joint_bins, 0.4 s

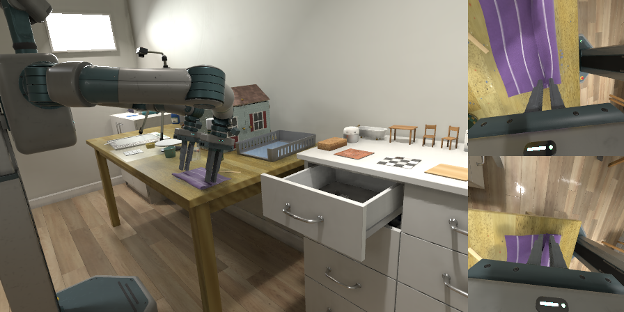R joints 84 47 -104 99 -82 84 -39, 513 -291 104, -34 0 -94, -94 1 34, 16. L joints 76 5 -93 80 96 -88 -16, 515 -71 104, -34 0 -94, -94 1 34, 16. Torso joints 667. Base. Camera -23 -1204 484, 56 78 -27, 79 -60 -9

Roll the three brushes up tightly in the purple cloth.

138 135 129 142 92 102 142 31 143 130 121 143 92 145 143 31 127 128 128 128
